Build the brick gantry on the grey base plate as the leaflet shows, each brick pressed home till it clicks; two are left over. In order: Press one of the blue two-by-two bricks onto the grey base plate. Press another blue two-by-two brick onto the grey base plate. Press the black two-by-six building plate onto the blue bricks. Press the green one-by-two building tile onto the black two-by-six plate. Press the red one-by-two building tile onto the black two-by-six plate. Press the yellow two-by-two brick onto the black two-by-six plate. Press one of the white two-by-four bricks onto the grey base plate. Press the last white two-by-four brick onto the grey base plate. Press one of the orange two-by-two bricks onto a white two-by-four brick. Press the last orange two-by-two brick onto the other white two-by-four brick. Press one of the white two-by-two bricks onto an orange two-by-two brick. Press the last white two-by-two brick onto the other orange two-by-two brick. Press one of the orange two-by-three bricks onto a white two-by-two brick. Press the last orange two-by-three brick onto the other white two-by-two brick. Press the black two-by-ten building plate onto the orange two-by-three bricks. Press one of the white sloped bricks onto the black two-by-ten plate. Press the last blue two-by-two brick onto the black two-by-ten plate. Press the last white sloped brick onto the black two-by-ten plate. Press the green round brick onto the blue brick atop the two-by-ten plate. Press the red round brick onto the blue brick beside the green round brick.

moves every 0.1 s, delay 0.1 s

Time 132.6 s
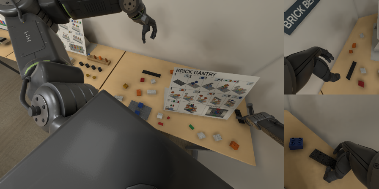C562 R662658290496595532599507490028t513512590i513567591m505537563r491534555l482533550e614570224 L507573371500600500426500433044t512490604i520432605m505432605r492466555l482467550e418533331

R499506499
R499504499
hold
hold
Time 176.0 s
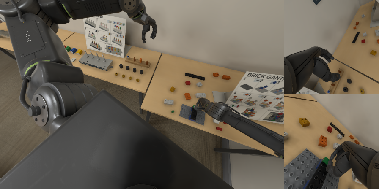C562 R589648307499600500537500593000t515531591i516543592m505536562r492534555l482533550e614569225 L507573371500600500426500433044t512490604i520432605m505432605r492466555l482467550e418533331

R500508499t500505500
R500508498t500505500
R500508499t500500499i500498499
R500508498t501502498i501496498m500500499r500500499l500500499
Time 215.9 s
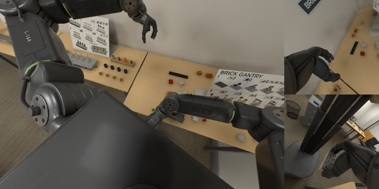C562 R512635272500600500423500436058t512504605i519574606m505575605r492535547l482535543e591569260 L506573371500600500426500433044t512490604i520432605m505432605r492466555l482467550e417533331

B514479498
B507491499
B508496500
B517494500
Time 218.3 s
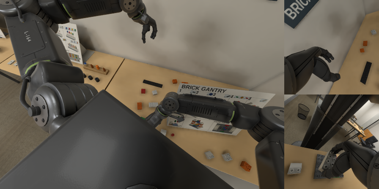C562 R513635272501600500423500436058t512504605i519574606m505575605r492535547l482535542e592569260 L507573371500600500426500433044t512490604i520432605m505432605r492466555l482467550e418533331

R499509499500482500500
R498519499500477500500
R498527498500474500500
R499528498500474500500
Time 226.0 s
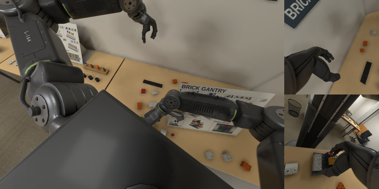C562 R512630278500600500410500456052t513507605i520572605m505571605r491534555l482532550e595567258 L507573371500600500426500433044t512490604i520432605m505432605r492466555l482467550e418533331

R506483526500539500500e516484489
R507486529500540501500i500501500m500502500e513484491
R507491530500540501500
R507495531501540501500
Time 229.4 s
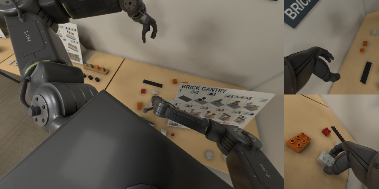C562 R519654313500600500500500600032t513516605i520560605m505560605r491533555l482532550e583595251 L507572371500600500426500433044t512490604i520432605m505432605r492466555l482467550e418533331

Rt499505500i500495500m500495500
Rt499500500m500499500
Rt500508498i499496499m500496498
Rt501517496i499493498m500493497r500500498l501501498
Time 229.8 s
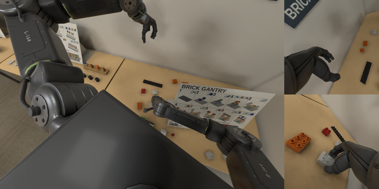C562 R519654313500600500500500600028t512516605i520557606m505557605r491533555l482532550e583595251 L507572371500600500426500433044t512490604i520432605m505432605r492466555l482467550e418533331

Rt502524493i499491497m500491496
Rt502522494r500500497
Rt502522494i499489497m499489496l501500498
Rr500500498
Rr500500498l500500498
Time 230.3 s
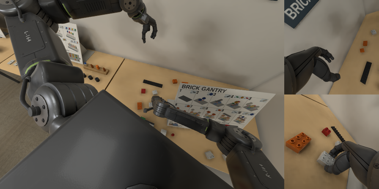C562 R519654313500600500500500600026t513518604i520557605m505557605r491533553l482533547e583595251 L507572371500600500426500433044t512490604i520432605m505432605r492466555l482467550e418533331

R500493499500499500500
R500483499500497500500t503522494r500500498l500500498
R494471495500490500500e510482507
R485461487500480500500r500501498l500501498e514474510
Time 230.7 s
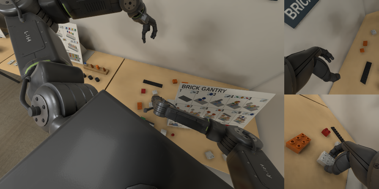C562 R518650313500600500496500600026t513518604i520557605m505557605r492533550l482533545e584593251 L507572371500600500426500433044t512490604i520432605m505432605r492466555l482467550e418533331

R474458478500471500500e513471513
R463463469500466500500e508474514
R455473463500464501500m500490497r500501498l500501499e500480515
R450483459500463501500
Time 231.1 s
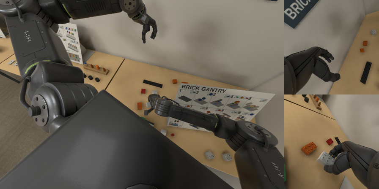C562 R508638305500600500463500593026t514518605i520557605m505557605r492534549l482534543e587585256 L507573371500600500426500433044t512490604i520432605m505432605r492466555l482467550e418533331

R448492458499462501500
R447500457499462501500
R450509459499463501500
R455518462499465501500e475504514
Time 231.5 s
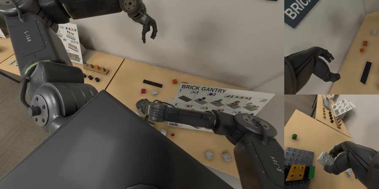C562 R491637292500600500428500569026t514518605i520557605m505557605r492535547l482535543e582583261 L507573371500600500426500433044t512490604i520432605m505432605r492466555l482467550e418533331

R464525469500469501500e477514505
R476528479500475501500e483519498
R487526488500483501500e489521492
R494520494e493519491
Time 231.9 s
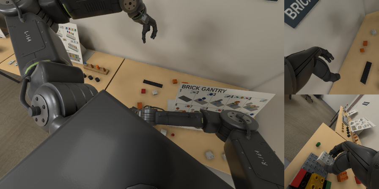C562 R482645285499600499411500546026t514518605i520557605m505557605r492535547l482535543e576588262 L507573371500600500426500433044t512490604i520432605m505432605r492466555l482467550e419533331

R497513497e496516491
R499508498500499500500e497513491
Re498510493
hold
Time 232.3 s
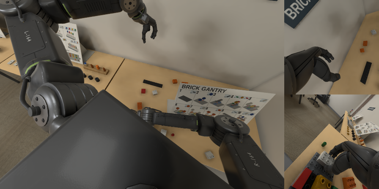C562 R481649284499600499409500542026t514518605i520557605m505557605r492535547l482535543e575592259 L507573371500600500426500433044t512490604i520432605m505432605r492466555l482467550e418533331

hold
hold
hold
hold
hold
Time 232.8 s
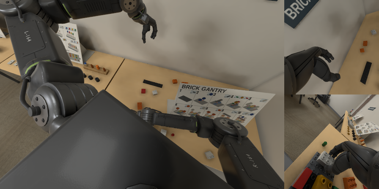C562 R481650284499600499409500542026t514518605i520557605m505557605r492535547l482535543e575593258 L507573371500600500426500433044t512490604i520432605m505432605r492466555l482467550e418533331

hold
R500503500501498500500
R499505501502497500500
R498506502
R498505501e497506497
R500504499e498509493
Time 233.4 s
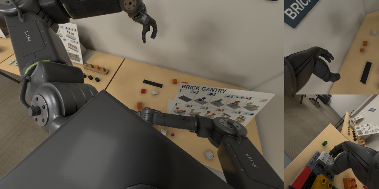C562 R481651285499600500408499539026t514518605i520557605m505557605r492535547l482535543e574593258 L507573371500600500426500433044t512490604i520432605m505432605r492466555l482467550e418533331

Re499511491
R500501498
R498501499
R498501500
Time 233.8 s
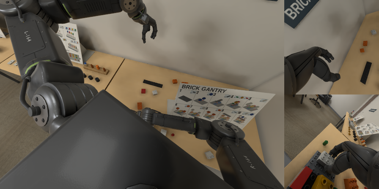C562 R481652285499600500408499539026t514518605i520557605m505557605r492535547l482535543e574596256 L507573371500600500426500433044t512490604i520432605m505432605r492466555l482467550e418533331

R499501501
R501501501
R503501500
R503501499
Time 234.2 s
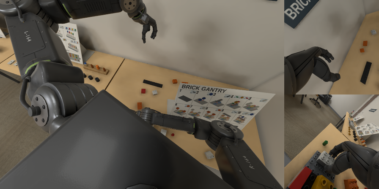C562 R481652285499600500408499539026t514518605i520557605m505557605r492535547l482535543e573596256 L507573371500600500426500433044t512490604i520432605m505432605r492466555l482467550e419533331

R501502498
R500504498t500522494i498489497r500501500
R500506498
R500506498
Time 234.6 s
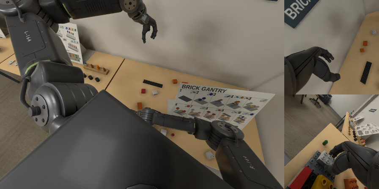C562 R481652285499600501408499539026t513518604i520557605m505557605r492535547l482535543e573597256 L507573371500600500426500433044t512490604i520432605m505432605r492466555l482467550e418533331

hold
hold
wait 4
R501507498t503533487i498484494m499485493
R501509498t505543478i497478491m499479490
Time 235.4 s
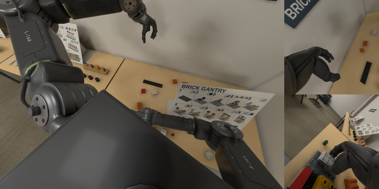C562 R480653285499600501408499539026t513518604i520556605m505556605r492536547l482535543e573597256 L507573371500600500426500433044t512490604i520432605m505432605r492466555l482467550e418533331

R501511498t505544477i497478491m499479490
R501512499i498478491
R501512499t506544477
R501512499
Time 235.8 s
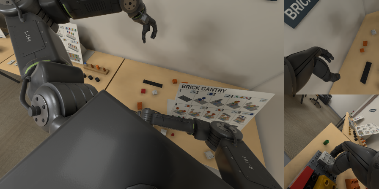C562 R480654285499600501408499539025t512518604i517556605m506556604r492536547l482535543e573597256 L507572371500600500426500433044t512490604i520432605m505432605r492466555l482467550e418533332

R501512499
R501512499
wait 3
R501506499t502525492i500489497m499489496 L506493499500498500500t500505500i500495500m500495500
R501502499t499500500i500499500m500499500 L515487498500495500500
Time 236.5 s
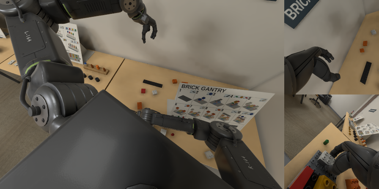C562 R480654286499600501408499539025t513518604i518556605m506556604r492536547l482535543e573597256 L507572371500600500426500432046t512490605i520431605m505432605r492466555l482467550e419533332

R501501498t500499500i500501500m500501500 L532487496500491500500
R502501498t500499500i499502500m500502500 L548493493500488500500
R502499498t500498500i499502500m500502500 L559503490500486500500
R501495498t500497500i500502500m500502500 L564513489500484500500e565476516
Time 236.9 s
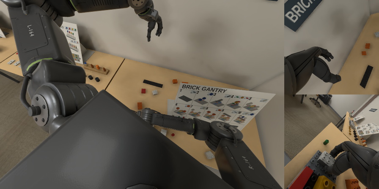C562 R481654285499600501408499539028t513517604i518558605m506558604r492536547l482535543e574597256 L518569370500600500433499426054t512494604i520427605m505428605r492466555l482467550e432525336

R501485499t500490500i501509500m500509500r500500501l500499503 L562523490501484500500e568482514
R501473499t500491500i502511500m500510500r500498505 L559531491501483500500e570490511
R504456499t500496500i501508500m500507500l501499505 L554538491501484499500e569500509
R508443499t500500501i501502501m500503501r500499503 L550544491501483499500e567507506
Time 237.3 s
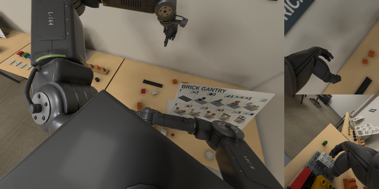C562 R481646285499600501408499539047t513508604i519568605m506568605r492534551l482534546e575594257 L540578367499600499450499413054t512494604i520427605m505428605r492466555l482467550e453521340

R515435498t500502501m500500501r500500502l500500502 L545550492501483499500
R523432498i501499500r500500502l500500501 L541554493501483499500
R531434498500501500500l500500501 L536558494501484499500
R538436498t500501500r500500502 L531560494501484500500e555533497
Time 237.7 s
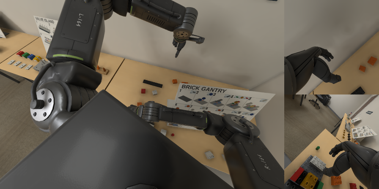C562 R487625285499600501408499540045t513510605i520567605m506568605r492534554l482534548e582583260 L554595365500600500467499406054t512494604i520427605m505428605r492466555l482467550e473527341

R544440498499502500500r500500502l500500501 L526563495501484500500e551536494
R550444497499502500500 L522564495501483500500e547539491
R554449497499504499500 L517566496501483499500e542545490
R558452497500505499500l501499501 L513567497501483499500e538549488
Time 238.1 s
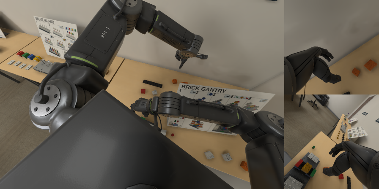C562 R502606285499600501409499542044t513511605i520568605m506568606r492534555l482534549e596571256 L562616364499600500485500401054t512494604i520427605m505428605r492466555l482467550e489539338

R560456497500506499500 L510567497501484499500e533554486
R562459497500507500500 L506567498501484500500e529558483
R564462497499508500500 L503561498501485500500e522556482
R566464497499510500500 L501552498500487500500e519547481
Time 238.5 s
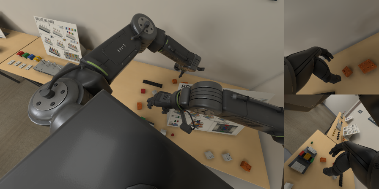C562 R520594284499600501412499548044t513511605i520568605m506568606r492534556l483533550e609560241 L565635364500600500501500400054t512494604i520427605m505428605r492466555l482467550e499556334

R568467497499511500500 L499538499
R568469497500513499500 L498526499501495500500
R569472497500515499500 L497515500
R570473496500517499500 L498507499
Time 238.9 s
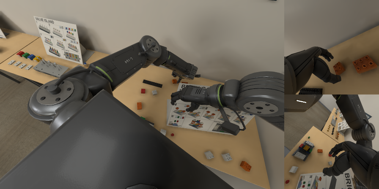C562 R542584284499600501419499559044t513511605i520568605m506568606r492534556l483533550e617554221 L565647364499600500511500401054t512494604i520427605m505428605r492466555l482467550e502565330

R571475496499520500500
R572477496499522500500 L499500500500500499500
R572479496499524500500e502488449
R572481495500526499500
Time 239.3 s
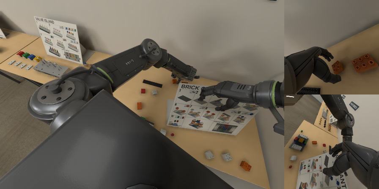C562 R565576283499600501434499575044t513511605i520568605m506568606r492534556l483533550e620551203 L565648364500600500511500401054t512494604i520427605m505428605r492466555l482467550e502565330

R573483495500529499500
R573485494500532499500
R574487493499535499500
R573489493499537499500
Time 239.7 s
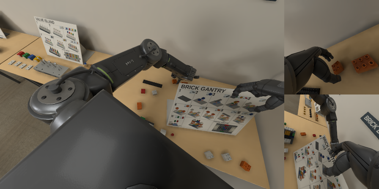C562 R591570281499600501466499594044t513511605i520568605m506568606r492534556l483533550e618548191 L565649364500600500511500401054t512494604i520427605m505428605r492466555l482467550e502566330

R572491493499539499500
R569493493500540499500
R565497492500540499500
R560500492500540499500
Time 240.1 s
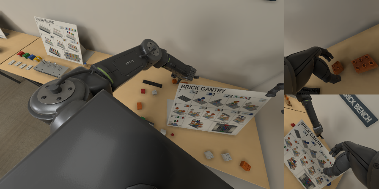C562 R612568279499600500503500600044t513511605i520568605m506568606r492534556l483533550e617547185 L565649364500600500511500401054t512494604i520427605m505428605r492466555l482467550e502566330

R550505492500536499500
R539509494500531499500
R524513496500521499500
R512514498
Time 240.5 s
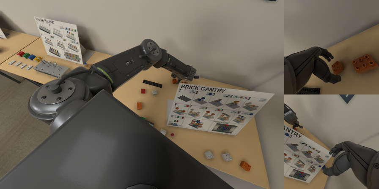C562 R628570277499600500543500590044t513511605i520568605m506568606r492534556l483533550e616548183 L565649364500600500511500401054t512494604i520427605m505428605r492466555l482467550e502566330

R503511499
L498499499
hold
hold
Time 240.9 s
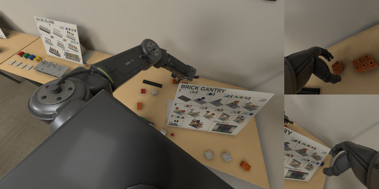C562 R630573276500600500546500589044t513511605i520568605m506568606r492534556l483533550e616549183 L565649364500600500511500401054t512494604i520427605m505428605r492466555l482467550e502566330

hold
hold
hold
R498499501
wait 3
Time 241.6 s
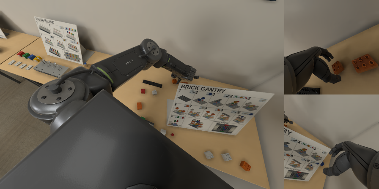C562 R630573277500600500546500589044t513511605i520568605m506568606r492534556l483533550e616549183 L565649364500600500511500401054t512494604i520427605m505428605r492466555l482467550e502566330

hold
L498505502500501500500t500494500i500506500m500505500
L497511505
L497515504i500506500m500505500e500517494
L497514503500501500500t500495500i500505500m500505500e500518495
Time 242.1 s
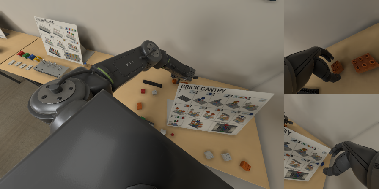C562 R630573277500600500546500589044t513511605i520568605m506568606r492534556l483533550e616549183 L564652365500600500510500401043t512489604i520433605m505433605r492466555l482467550e502568329

Re501498501 L498511501i500504500m500505500
Lt500496500i500504500m500505500
L498503499t500496500i500504500m500504500
R498499499 Lt500496500i500504500m500504500
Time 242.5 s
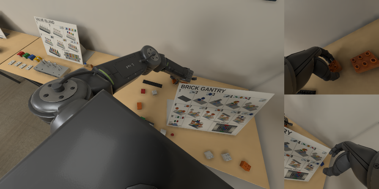C562 R630574277500600500546500589044t513511605i520568605m506568606r492534556l483533550e616548183 L564655365500600500510500400033t512484605i520439605m505438605r492466555l482467550e502571328

Lt500496500i500504500m500504500
L499499500t500496500i500504500m500504500
Lt501500500m500505500
Lt501495499i500501500m500501499
Lt501487497i499503499m500504498r500500498l500500498
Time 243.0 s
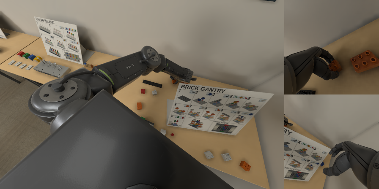C562 R630574277500600500546500589044t513511605i520568605m506568606r492534556l483533550e616548183 L564655365500600500510500400029t513484605i520442605m505442605r492466555l482467550e502572328

Lt501478494i499507498m500507497
Lt501479494i499509498m500509497r500500498l501500498
Li499510498m499510497r500500498l501499498
Lm499511497r500500498
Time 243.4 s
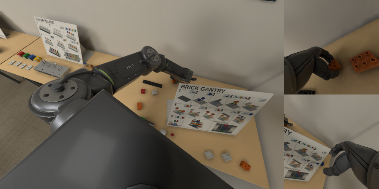C562 R630574277500600500546500589044t513511605i520568605m506568606r492534556l483533550e616548183 L564655365500600500510500400026t513480604i520441605m505441605r492466553l482467548e502572328

Lr500500498l500500498
L498493500r500500498l500500498
L497483500500501500500
L488473501500504500500t501480494r500500498l500500498
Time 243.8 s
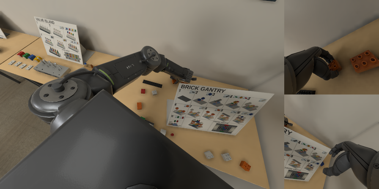C562 R630574277500600500546500589044t513511605i520568605m506568606r492534556l483533550e616548183 L564653365500600500509500400026t513481604i520441605m505442605r492466550l482466545e501570329

L472466502500509500500
L455466502500513500500r500500498l500499498
L442471499500515500500
L435478491499516500500e433469528
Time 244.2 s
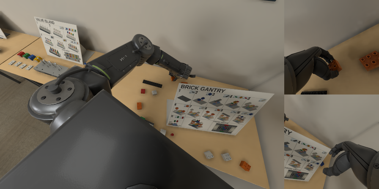C562 R629574277500600500546500589044t513511605i520568605m506568606r492534556l483533550e616548183 L555644366500600501500501400026t512480604i520441605m505442605r492466549l482466544e486560339

L434484482499516500500r500499499e431473521
L436490472499516500500e435479514
L441494463499516500500e441487508
L448498454499516500500e450494503
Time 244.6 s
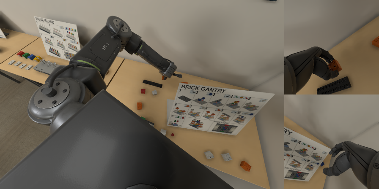C562 R630573277500600500546500589044t513511605i520568605m506568606r492534556l483533550e617548183 L533638359501600502479502402026t512480604i520441605m505442605r492465548l482465543e465552345

L455502446499517500500i499510497r499499499
L463506445499516500500e464512498
L472509448499514500500e474518497
L481511459499511500500
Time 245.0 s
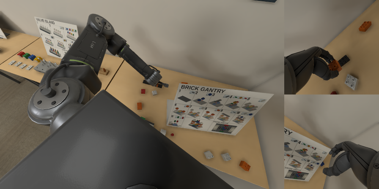C562 R630573277500600500546500589044t513511605i520568605m506568606r492534556l483533550e617548183 L520640342501600501462502407026t512480604i520442605m505442605r491464547l482465543e453554345

L489511472499508500500
L494509484
L497506492
hold
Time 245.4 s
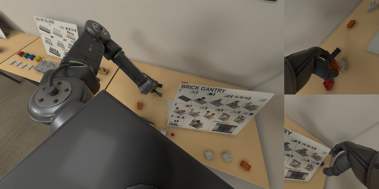C562 R630573277500600500546500589044t513511605i520568605m506568606r492534556l483533550e617548183 L518642335501600501456501410026t512480604i520442605m505442605r491464547l482465543e451558344

hold
hold
hold
B497500500
B488499500
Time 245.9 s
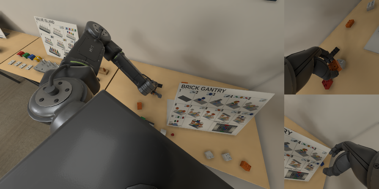C562 R630573277500600500546500589044t513511605i520568605m506568606r492534556l483533550e617548183 L518643335501600500456501410026t512480604i520442605m505442605r491464547l482465543e451558344

B475499501
B462498502
B451498502
L497498497 B443498502
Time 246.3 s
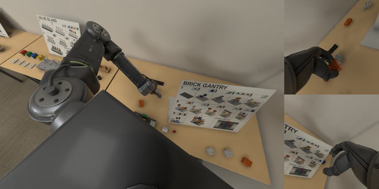C562 R629573276500600500546500589044t513511605i520568605m506568606r492534556l483533550e614548178 L517643334501600500456501410026t512480604i520442605m505442605r491464547l482465543e448558341

B437498503
B435497503
B435497503
B439497503
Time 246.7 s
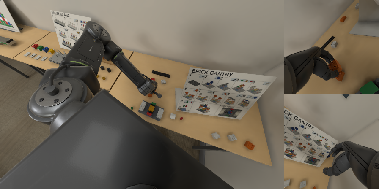C562 R630573277500600500546500589044t513511605i520568605m506568606r492534556l483533550e617548183 L518643335501600500456501410026t512480604i520442605m505442605r491464547l482465543e451558344

B446497503
B455498502
B467499501
B480499501
